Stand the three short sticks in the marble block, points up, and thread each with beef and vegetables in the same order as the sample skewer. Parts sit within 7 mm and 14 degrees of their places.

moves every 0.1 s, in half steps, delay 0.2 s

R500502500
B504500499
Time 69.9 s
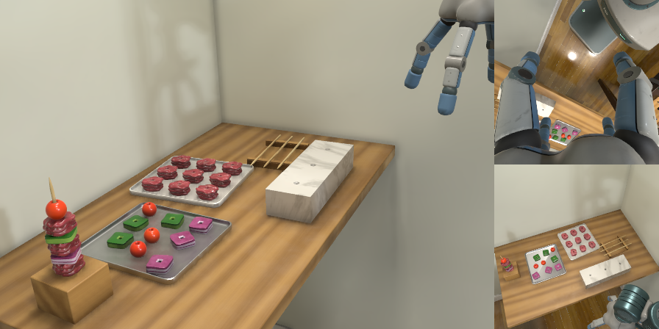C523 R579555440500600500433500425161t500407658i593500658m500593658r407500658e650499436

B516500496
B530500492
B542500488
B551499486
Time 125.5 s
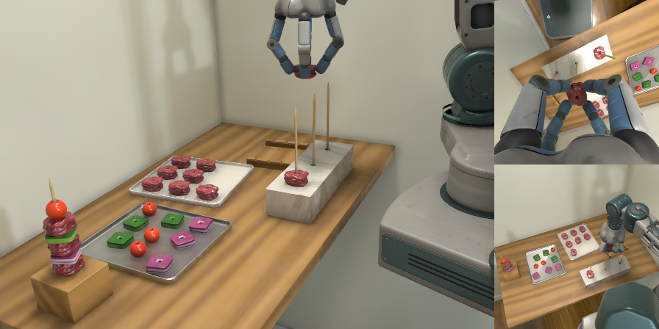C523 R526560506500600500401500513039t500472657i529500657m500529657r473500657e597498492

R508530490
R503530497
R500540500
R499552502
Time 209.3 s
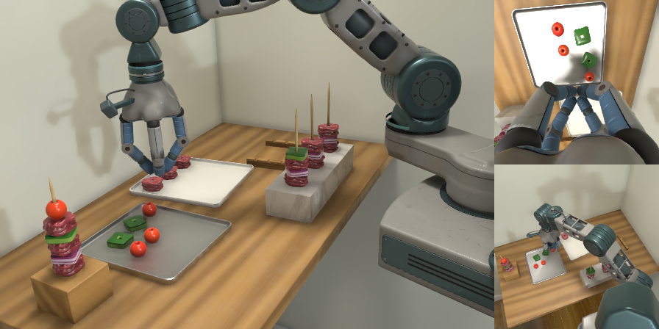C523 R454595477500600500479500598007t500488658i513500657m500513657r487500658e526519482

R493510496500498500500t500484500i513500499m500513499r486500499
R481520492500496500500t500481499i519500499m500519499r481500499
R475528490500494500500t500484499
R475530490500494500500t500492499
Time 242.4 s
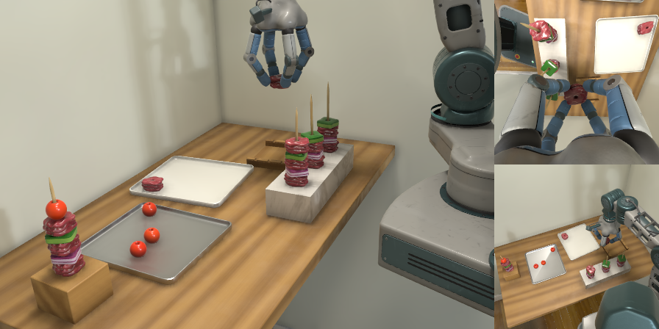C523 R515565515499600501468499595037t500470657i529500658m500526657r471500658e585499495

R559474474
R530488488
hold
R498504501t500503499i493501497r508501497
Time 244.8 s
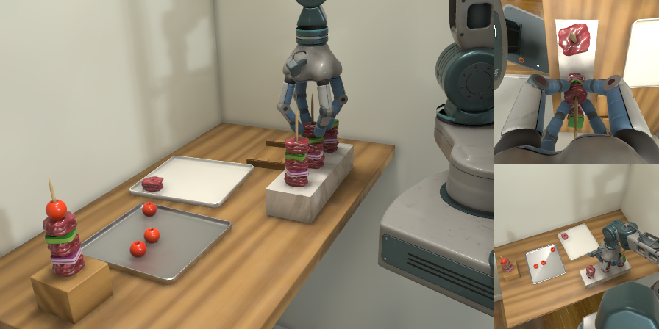C523 R528588502500600500468500595037t500470657i529500658m500526657r471500658e595498492

R500500500t500501500i496501499m500498500r504501499
R500498500t500499500i501500500m500499500r501500500
R500486500t500498500i502500500m500502500r498500500
R500464500t500497500i503500500m500503500r497500500
R500438500
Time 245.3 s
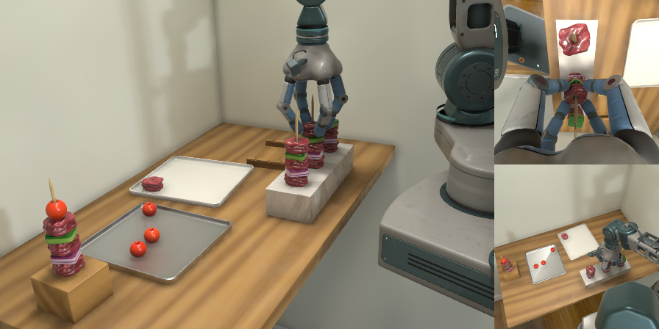C523 R528587502500600500468500595039t500469657i530500658m500527658r470500658e595498492

R498416501t500499500
R482416503i502500500m500504500r498500500
R456438505
R430476508
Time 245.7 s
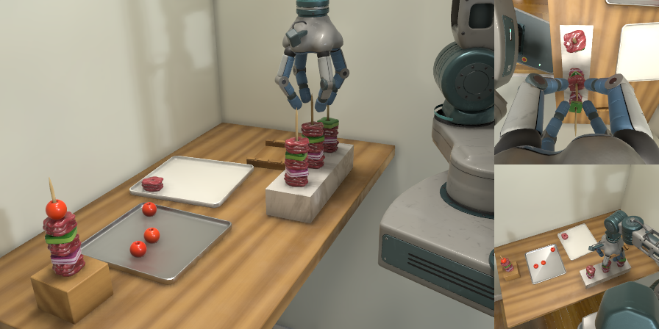C523 R528572503499600500468500595044t500467657i532500658m500530658r468500658e599498491

R411512509
R403536509e403516515
R401546509
R404550511
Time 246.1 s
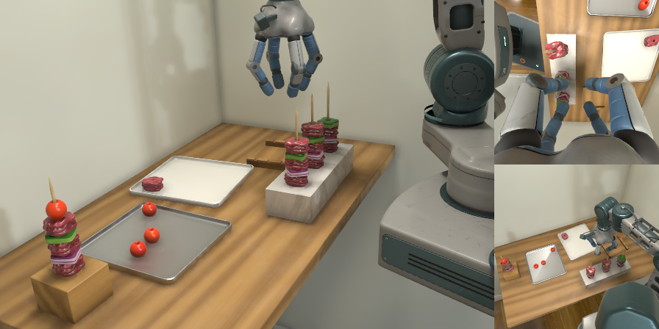C523 R510570504500600500469501595047t500467657i534500658m500533658r466500658e581500494

R401550509i499500499
R403552509
R406552510
R404552511
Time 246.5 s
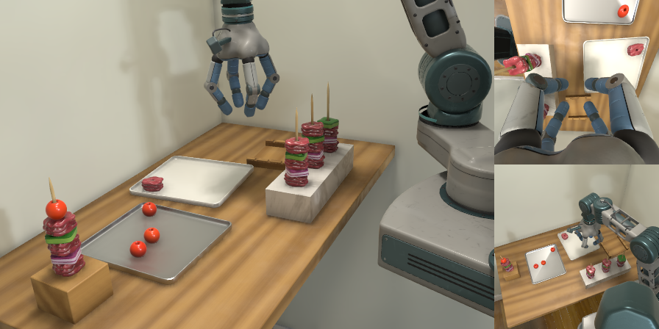C523 R492578506501600499469501595047t500467657i533500658m500533658r466500658e565504495

R404554511
R406554510
R406554510
R403554509
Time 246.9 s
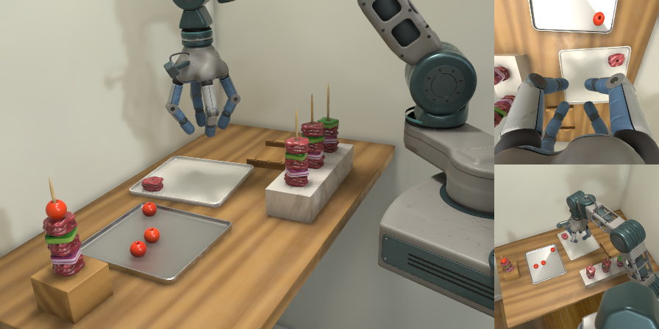C523 R472588509501600499469501595047t500467657i533500657m500533658r466500658e544512497

R403554509
R411558509
R423566508
R448556505
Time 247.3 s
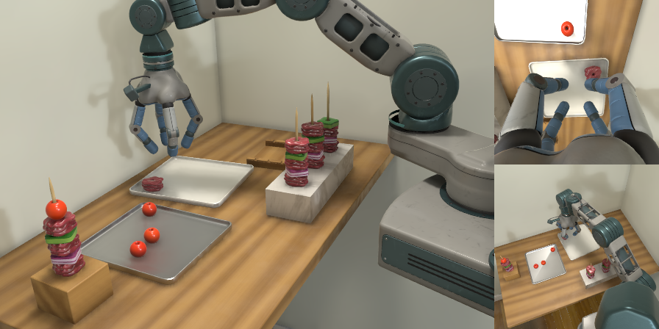C523 R452599511501600499468501595047t500467657i533500657m500533658r466500658e524524497

R476530502
R494508502
hold
hold
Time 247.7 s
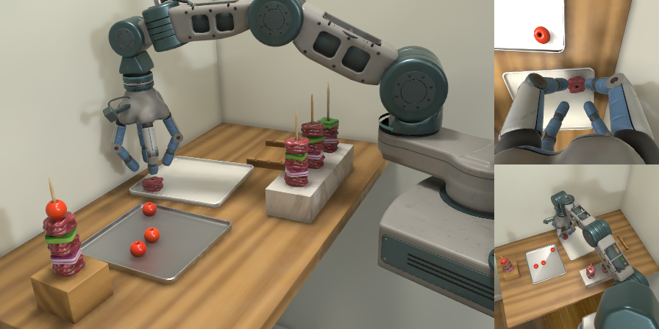C523 R443607512500600500468500595047t500467657i533500657m500533658r466500658e513534496

R498518499500510500500e501512502
R498532501500520500500
R498540501500520500500
R500540500500514500500
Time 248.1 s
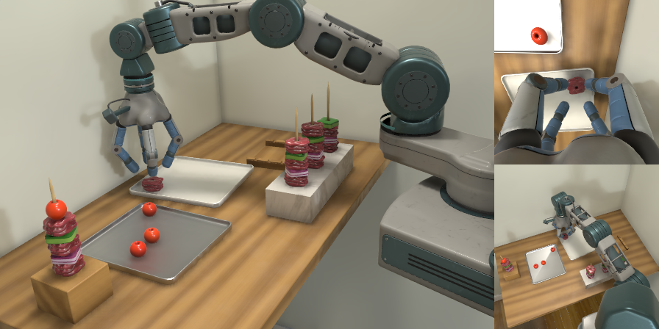C523 R443610512500600500473500596047t500467657i533500657m500533658r466500658e513535496

R500536500
R500530500500502500500
R500516500
hold
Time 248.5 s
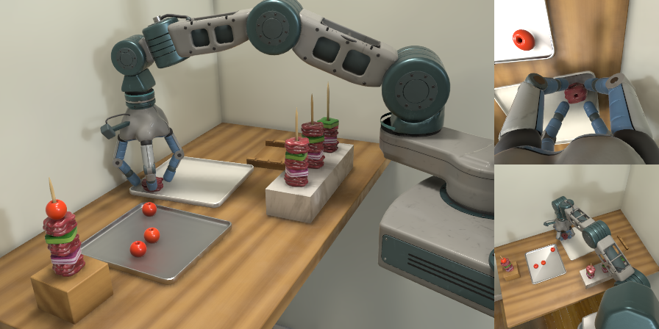C523 R443618512500600500481500598047t500467657i533500657m500533658r466500658e512539497

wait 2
Rt500504500i496500500m500495500r506500499
hold
Rt500504500i496500500m500495500r506500499
Rt500504500i501500500m500495500r501500500
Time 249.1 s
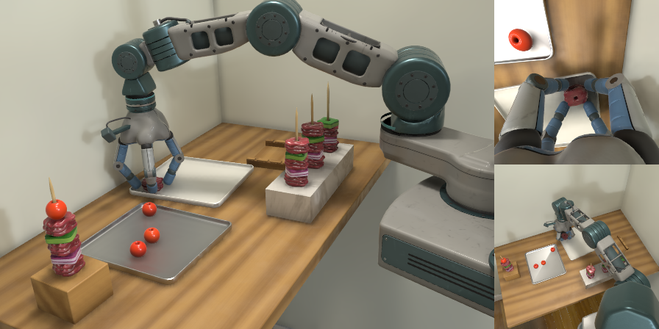C523 R443618512500600500481500598043t500469657i531500657m500531658r469500658e512539497

Rt500505500m500495500
Rt500501499i497500499m500498499r503500499
Rt500503498i492500498m500494497r508500497
hold
R511484501i494500499
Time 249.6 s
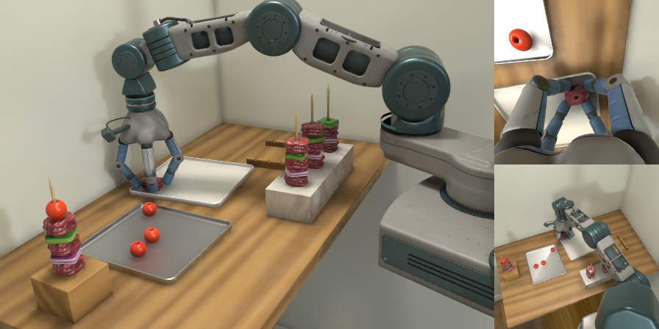C523 R443618512500600500481500598036t500472657i530500657m500527658r470500658e512539497

R526450506i495500498
R550430510
R574434514
R589442518
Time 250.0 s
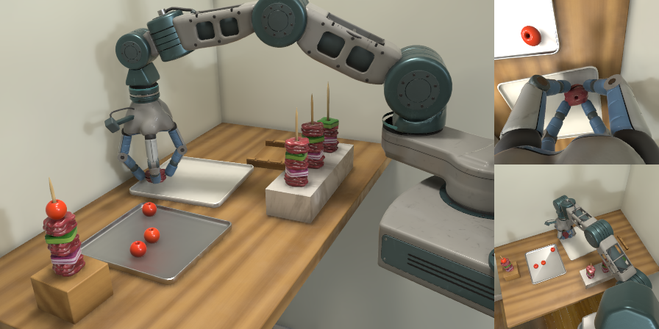C523 R448609513500600500481500598035t500472657i530500657m500527657r471500657e518531497

R594444519
R593446517
R593446515e591454509
R593446517
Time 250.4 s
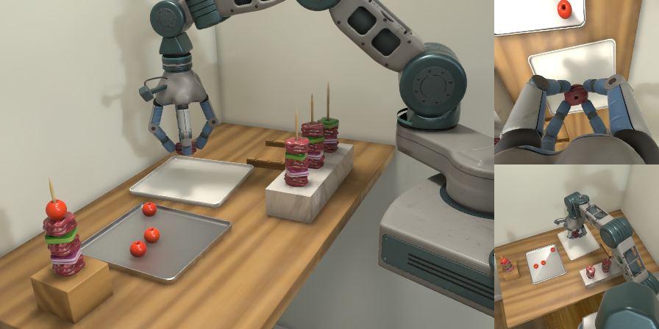C523 R465598516499600500481500598035t500472657i530500657m500527657r471500657e532521500

R594446519
R593446517
R593446517
R593446517
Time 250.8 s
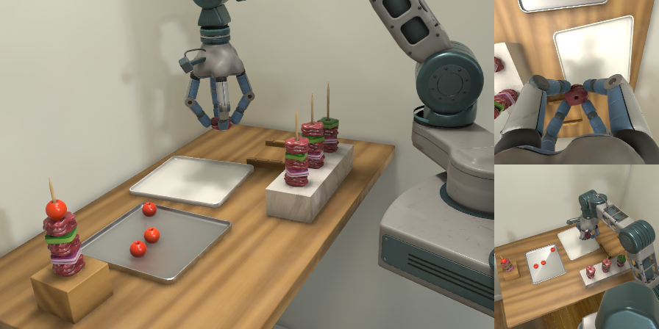C523 R484587520499600500481500598035t500472657i530500657m500527657r471500657e551511501

R591446517
R591448517
R591450517
R591452517m499494498
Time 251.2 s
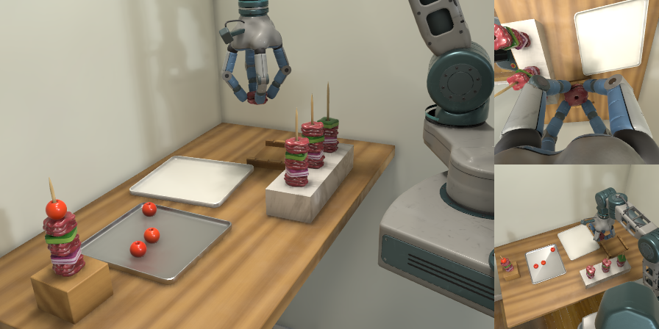C523 R506573524499600500481500598035t500472657i530500657m500527657r471500657e574502499

R591454517m499494498
R591458517m499494498
R591462517m499495498
R589468518m499494498
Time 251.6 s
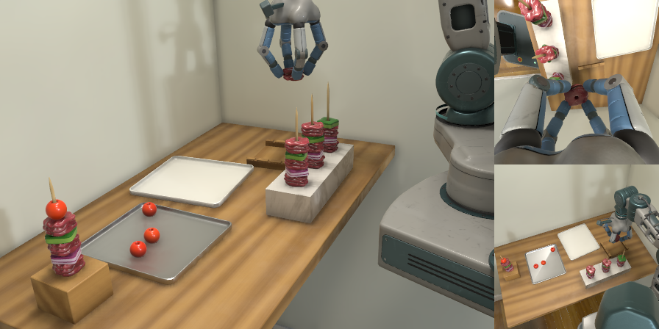C523 R526563528499600500481500598035t500472657i530500657m500527657r471500657e591499496

R589476516m499494498
R570486513m498494498
R535494505m498494498
R507500502m498494498
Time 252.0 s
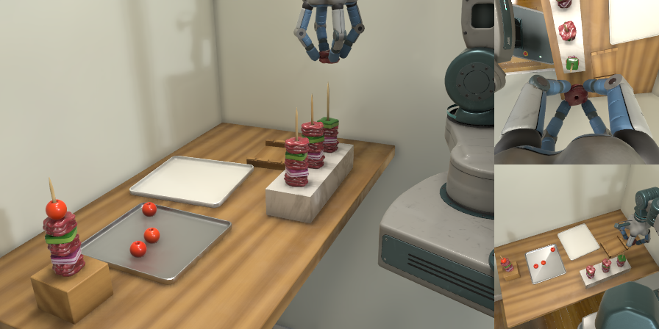C523 R542558531500600500481500598035t500472657i530500657m500527657r471500657e602498492

Rm498494498
Rm498494498
R499504496m498494498
R490512486m498495498
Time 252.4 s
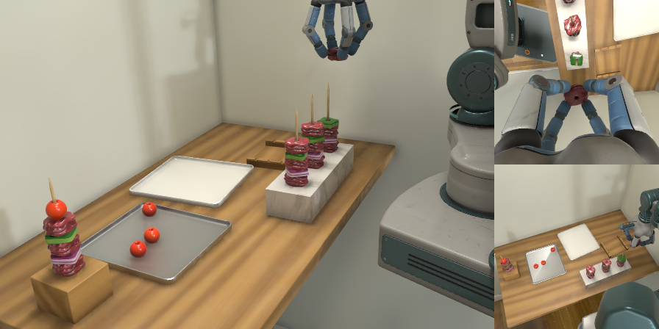C523 R544557531500600500481500598035t500472657i530500657m500527657r471500657e604498491

R481522474m498494498
R474526465m498494498
R476528463m498494498
R482528472m498494498
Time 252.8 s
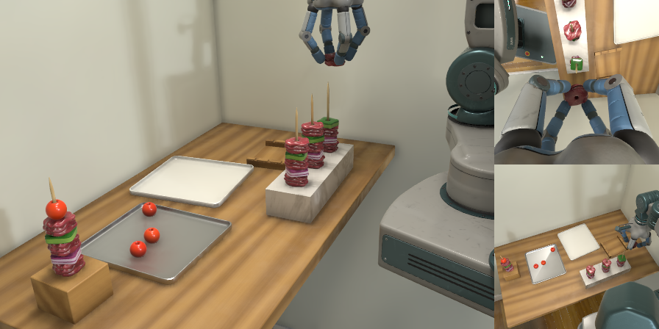C523 R542560527500600500481500598035t500472657i530500657m500527657r471500657e604498491

R489530482m498494498
R494530493m498494498
R498532499m498494498
R500542500m498494498
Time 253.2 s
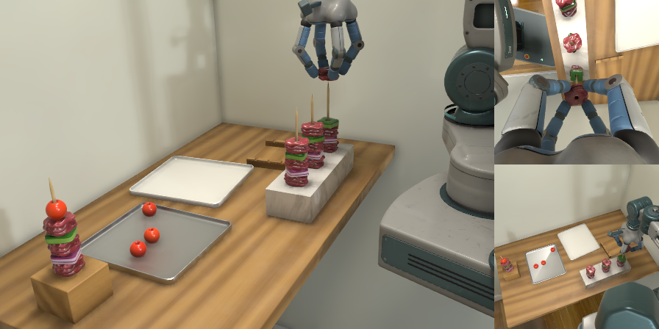C523 R538567522501600500481500598035t500472657i530500657m500527657r471500657e603498491

R502556499m498494498
R502568501m498494498
R502574501m498494498
R502562499m498495498
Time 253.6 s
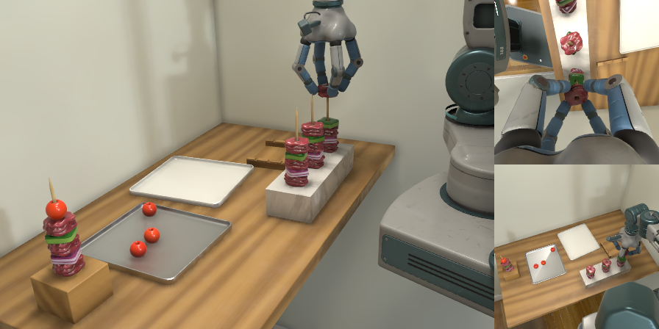C523 R538578522501600500481500598035t500472657i530500657m500527657r471500657e602498492

R502544499m498495498
R500524500m498494498
Rm498494498
Rm498494498
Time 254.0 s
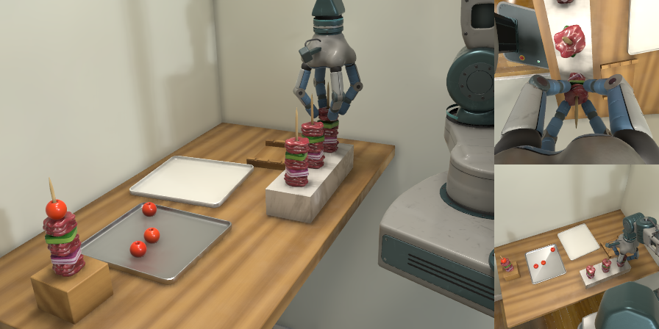C523 R539588522501600500481500598035t500472657i530500657m500527657r471500657e599498493

Rm498494498
Rm498494498
R500500500t500501499i498500499m499497499r503500499
R500498500t500501500i499500500m500500499r501500500
R500486500t500498500i502500500m500502500r498500500
R500466500t500496500i504500500m500504500r496500500
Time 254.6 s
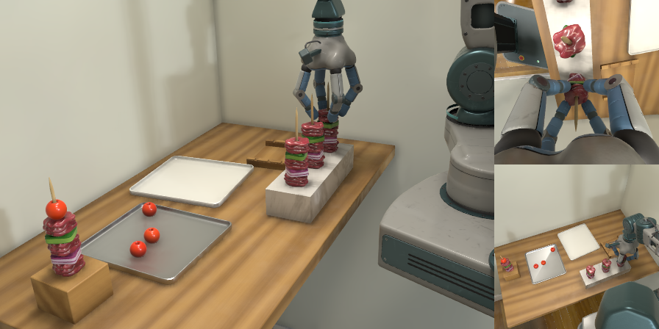C523 R539588522500600500481500598036t500472657i530500657m500527657r471500657e600498493

R500440500t500497500i503500500m500503500
R498416499t500498500i501500500m500504500r499500500
R482414486t500499500r499500500
R456432468500500500500t500499500
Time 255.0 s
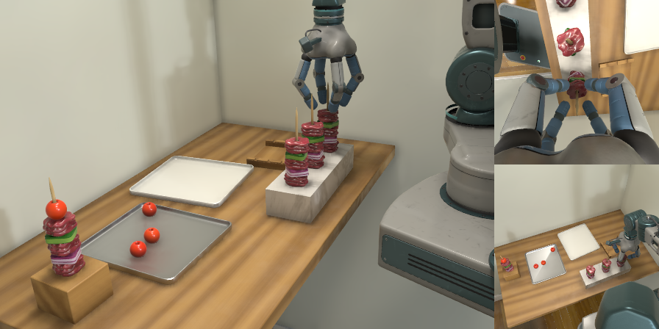C523 R539578522500600500481500598043t500469657i533500657m500531657r467500657e602498491

R433460451
R421488442t500499500
R418508439e438504514
R415518437500498500500
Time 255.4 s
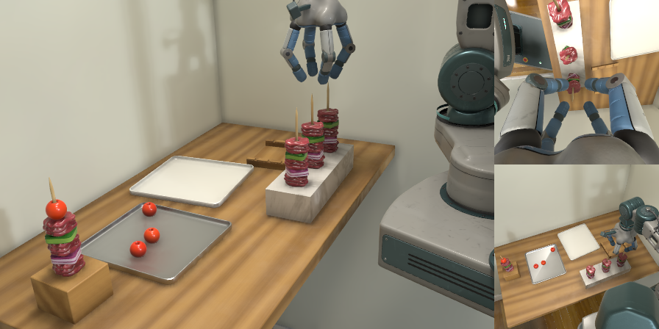C523 R528565515500600500481500598046t500468657i533500657m500533657r467500657e595498492

R419524436
R415530437
R418534441
R423536442
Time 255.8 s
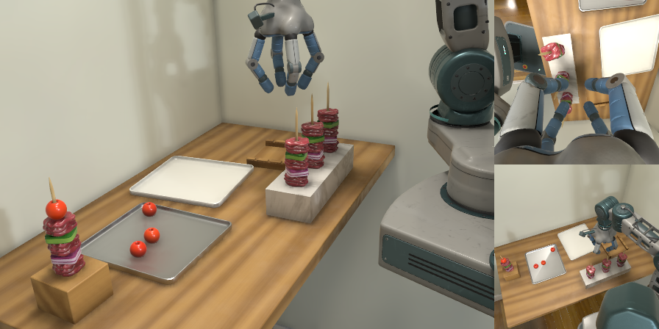C523 R511568501500600500481500598047t500467657i533500657m500533657r467500657e580500493

R422540440499498502500
R421544442
R423546444
R426548445500498500500
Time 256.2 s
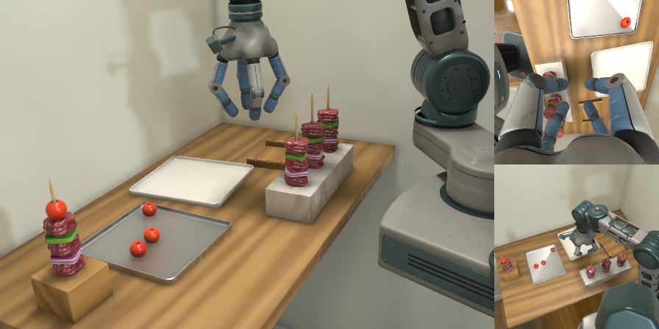C523 R496575490500600500480500598047t500467657i533500657m500533657r467500657e567502491

R426550445
R426554445
R428554445
R428554446e426540470
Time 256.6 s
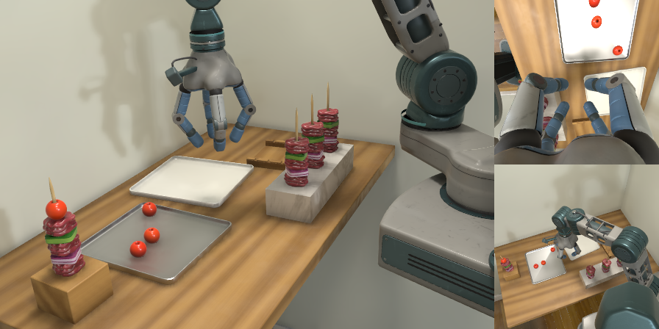C523 R478586477501600500479500598047t500467657i533500657m500533657r467500657e545508484

R426554447e425544468
R426554445501498502500e428542463
R431558450e433544464
R443566457
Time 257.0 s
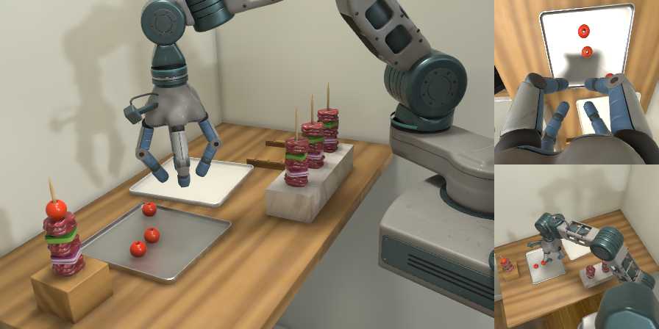C523 R462597465501600500479500598047t500467657i533500657m500533657r467500657e528517477

R462554473
R482528486
hold
hold
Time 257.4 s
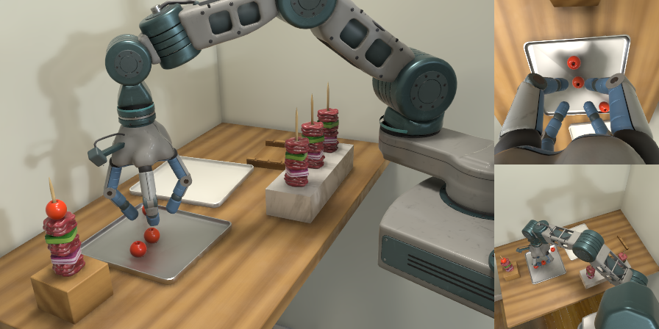C523 R452608457501600500478500598047t500467657i533500657m500533657r467500657e519524472

hold
R499518502t500504500i496500500m500495500r505500500
R499532504
R499540504i496500500m500495500r505500500
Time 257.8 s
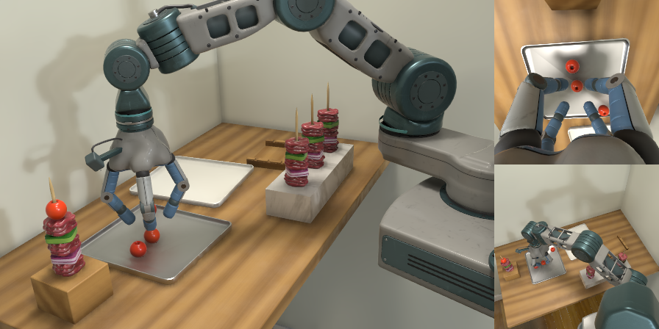C523 R452609457500600500479500598047t500467657i533500657m500533657r467500657e519524472

R501538502t500504500i496500500m500497500r504500500
R501534502t500502500i496500499m500495499r504500499
R500526500t500502500i498500500m500499500r502500500
R502516499t500501500i497500499m500496499r504500499
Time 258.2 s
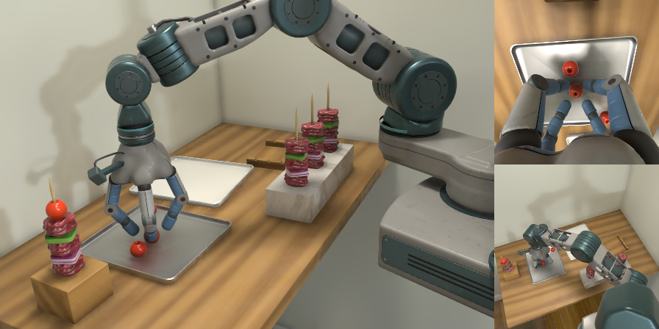C523 R451617457501600500479500598036t500472657i528500657m500527657r473500657e517527472

Rt500499500i501500500m500501500r499500500
Rt500502500i496500499m500496499r504500499
Rt500500501i501500501m500502501r498500501
hold
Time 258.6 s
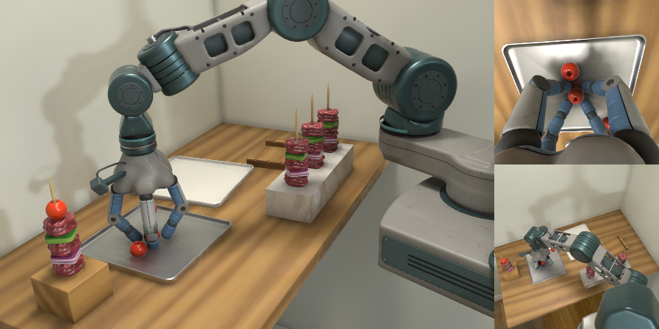C523 R452619457500600500479500598033t500473657i526500657m500525657r475500657e517528471

Rt500504500i497500501m500497501r503500501
Rt500506499
Rt500506500i495500500m500495500r505500500
Rt500501500i499500500m500498500r501500500
Rt500503498i495500497m500494497r506500497
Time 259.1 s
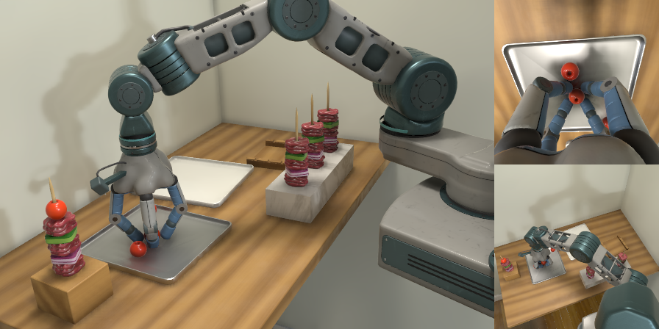C523 R452619457500600500479500598027t500477658i523500658m500523658r477500658e517528471

Ri493500496m500492496r507500496
R507482504i494500497r507500497
R521446509t500503499m500494498
R542424518501502502500r506500498
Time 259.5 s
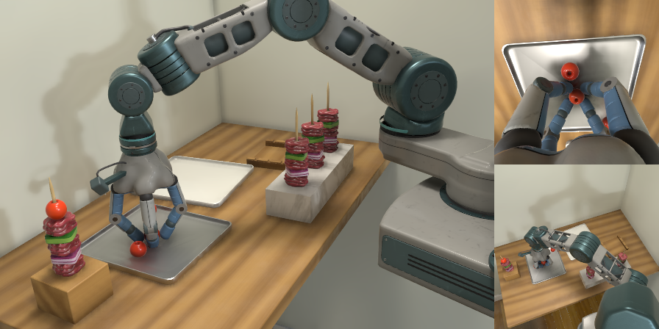C523 R452618458500600500478500598025t500478657i522500657m500521657r478500657e518527472

R563426527500506500500
R577432532499506498500
R581432533499506498500
R581432533499506498500
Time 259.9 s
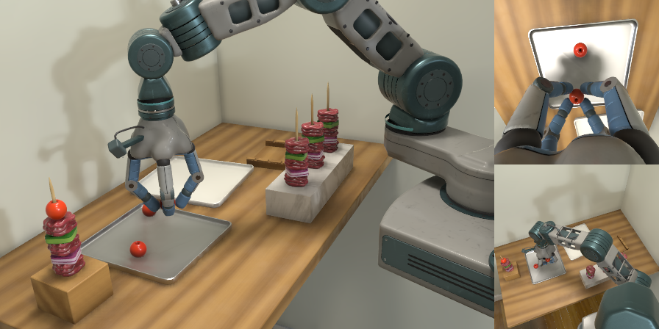C523 R464602463499600500481500598025t500478657i522500657m500522658r478500657e532515477

R579432535499506498500
R579434535499506498500
R579434533499506498500
R581436533499506498500
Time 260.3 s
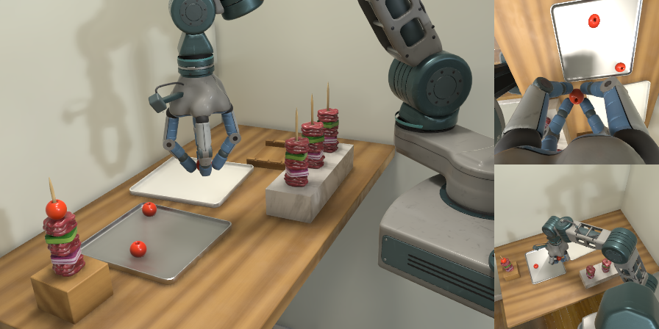C523 R479589469499600500485500599025t500478657i522500657m500522658r478500657e546508481

R579436533501506498500
R579438533501506498500
R579440533
R579444533499504496500
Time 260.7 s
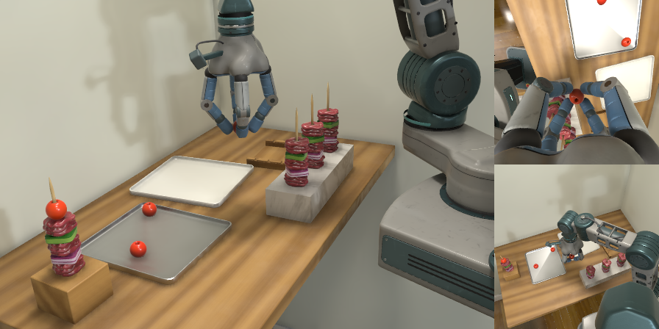C523 R497573477499600500490500600025t500478657i522500657m500522658r478500657e569500487

R579446533499506496500
R579454533499506498500
R583464534499504498500
R565476526501504498500
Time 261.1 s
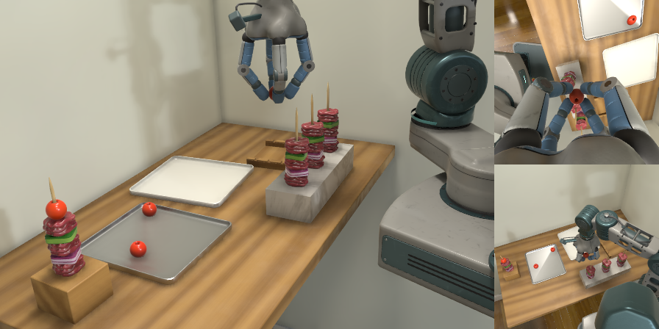C523 R514562484499600500494500600025t500478657i522500657m500522658r478500657e587499491

R533490514
hold
R498502501499500498500
hold
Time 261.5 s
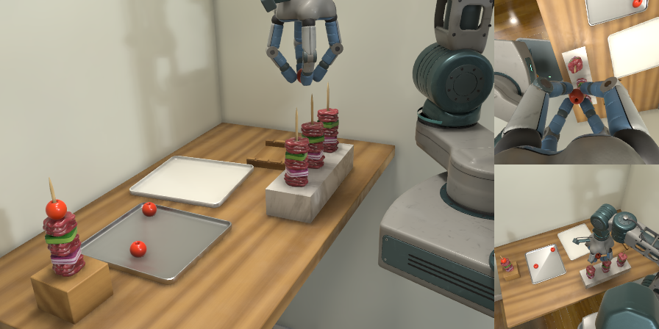C523 R523558487499600500496500600025t500478657i522500657m500522658r478500657e595499491

hold
R493516487
R484528477
R480534472
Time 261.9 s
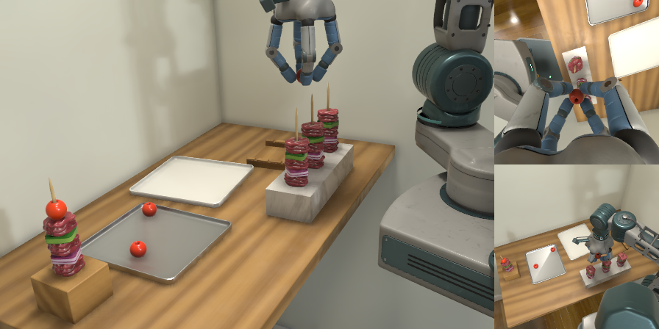C523 R522559487500600500496500600025t500478657i522500657m500522658r478500657e594499491

R483534475i495499499m500493497
R492534484
R496530493
R498530501
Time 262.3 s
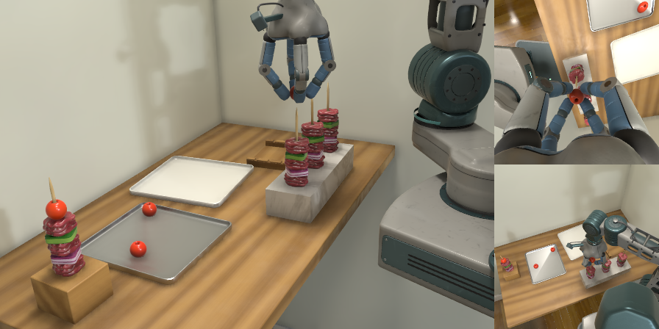C523 R519566482500600500496500600025t500478657i522500657m500521658r479500657e590499491

R499536502
R499552502
R499564502
R499558502
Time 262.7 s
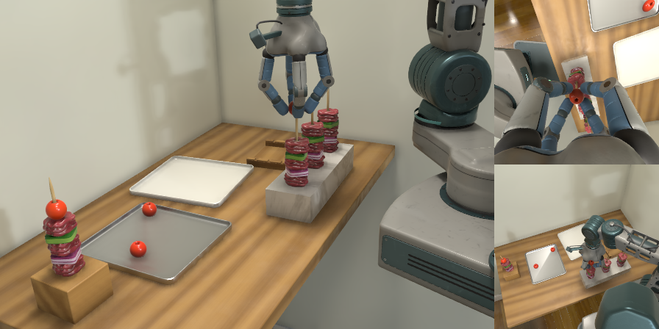C523 R518572482500600500496500600025t500478657i522500658m500521658r478500657e589498491

R498542501
R500524500
hold
hold
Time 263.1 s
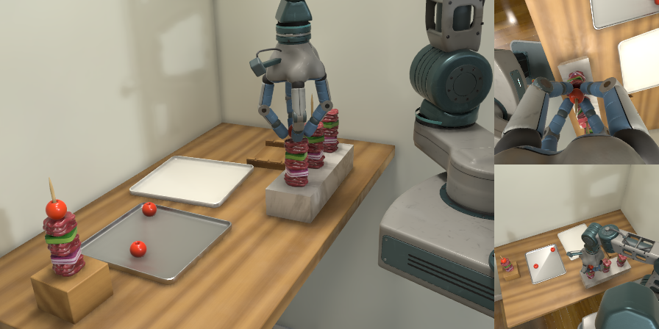C523 R518583482500600500496500600025t500478657i522500658m500521658r478500657e587499491

hold
hold
R500498500t500502500i497499499m500497499r503499499
R500492500t500501500i499500500m500501500r499500500
R500474500t500498500i502500500m500502500r498500500
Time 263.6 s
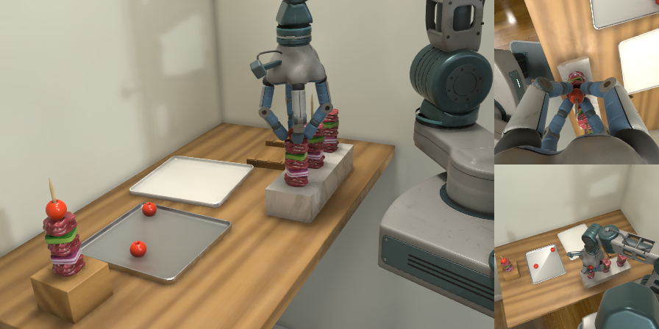C523 R518583482500600500496500600025t500478657i522500658m500522658r478500658e587499491

R498452501t500496500i504500500m500503500r497500500
R495426497
R486416493500502500500t500499500m500503500r497500500
R457452478500504500500r498500500
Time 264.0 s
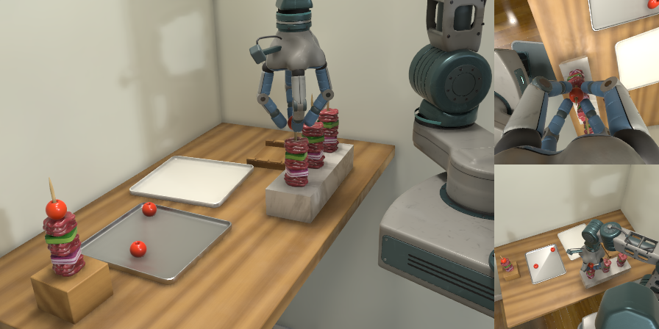C523 R518575482500600500496500600031t500475658i525500658m500524658r476500658e588498491

R426502463499508498500
R410534455501508498500
R410546455502508499500t500499500e404518480
R414550456501508502500e410522478
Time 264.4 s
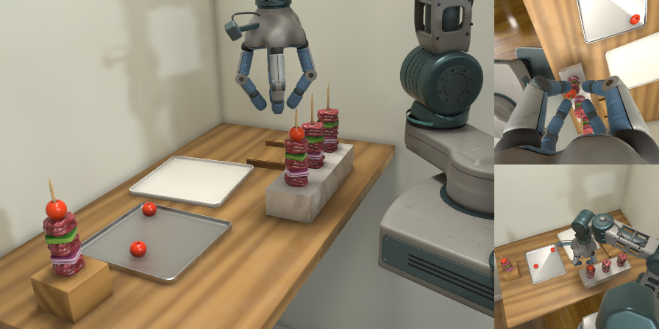C523 R507568477500600500500501600033t500474658i527500658m500526658r474500658e581499489

R418556457499508502500
R414556454499508502500
R414556456501510502500
R417556458501510502500
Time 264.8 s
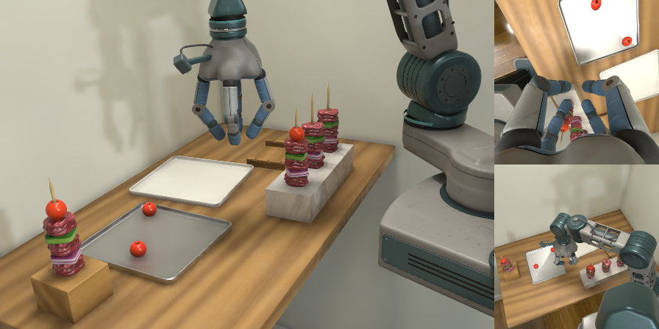C523 R486580466501600500506500600034t500473658i527500658m500527658r474500658e556504483

R415558458501508502500
R415558458501508502500
R417558458499508502500
R417558458499508502500
